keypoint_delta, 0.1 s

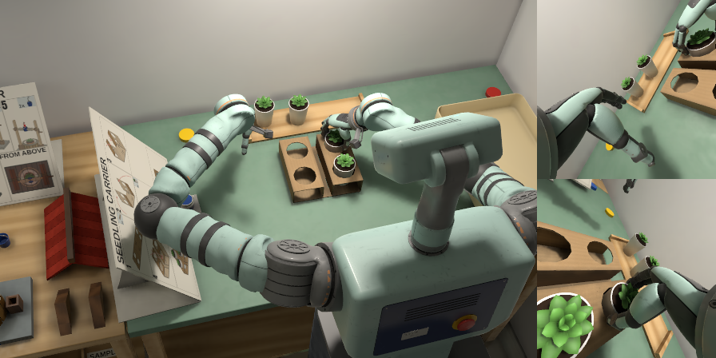R 194 1297 1068, 0 100 0, -74 0 68, 49, tips 13 9 105, 18 71 106, 3 70 105. L -37 1214 1016, 0 100 -2, -12 -2 -99, 81, tips 13 12 102, 18 -90 104, 4 -90 105. Base. Camera 1363, 1 81 59, 100 -1 0

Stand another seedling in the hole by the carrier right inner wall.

R500501500504499496499499504t500499500i500502500m500501500 L500500500t500495502i500503501m500505500 B500500500
